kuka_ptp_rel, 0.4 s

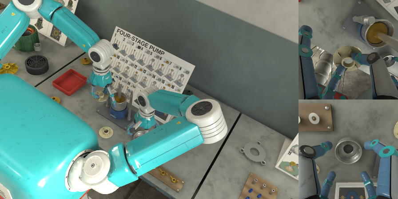R joints 114 61 -114 123 103 -57 28, 381 -208 74, 0 1 -100, 69 72 0, 80, tips 0 -47 123, 47 0 123, 0 47 123, -47 0 123. L joints 126 31 -99 102 -56 67 74, 365 0 172, 0 0 -100, 98 -18 0, 22, tips 0 18 123, 83 0 118, 0 -18 123, -83 0 118. Torso joints 365. Base. Camera -220 -506 1004, 61 30 -74, 56 -82 13

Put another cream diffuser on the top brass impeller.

R: GRIP(80.3)
L: PTP_REL {A1 -1.27, A2 -2.27, A3 4.75, A4 -10.50, A5 0.74, A6 8.51, A7 -19.79}
L: GRIP(7.7)
